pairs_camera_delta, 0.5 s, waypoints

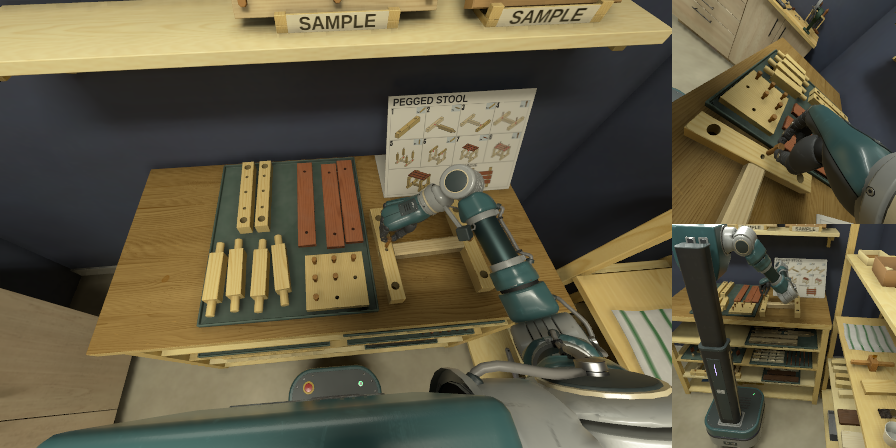R 138 36 698, -9 51 85, -99 6 -14, 1, tips 15 36 124, 16 58 125, 7 45 62, -10 42 56, -22 42 51. Base. Head -4 59. Camera 1584, 0 -51 -86

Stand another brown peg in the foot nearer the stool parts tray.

position x=+2 y=+0 z=+1 rotation rx=+0.0 ry=+0.2 rz=-0.5 grip=-1 thumb thumb_x=+4 thumb_y=+30 thumb_z=-14 index index_x=+6 index_y=-32 index_z=-17 middle middle_x=+0 middle_y=+0 middle_z=+0 ring ring_x=+0 ring_y=+0 ring_z=+0 little little_x=+0 little_y=+0 little_z=+0 | base forward=+0 left=+0 turn_left=+0.0
